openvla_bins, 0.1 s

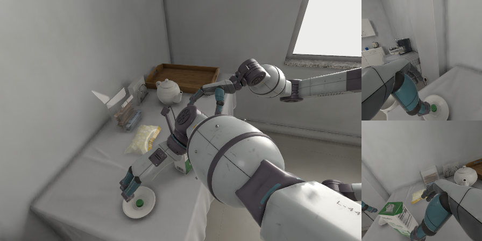R 89 -30 777, -40 92 -6, -81 -33 48, 101, tips 22 -3 153, 30 118 155, 5 118 155. L -125 187 583, -34 65 67, 62 -38 69, 70, tips 21 -13 153, 30 -103 154, 6 -103 154. Camera 1424, -9 -75 -65

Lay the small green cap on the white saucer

done
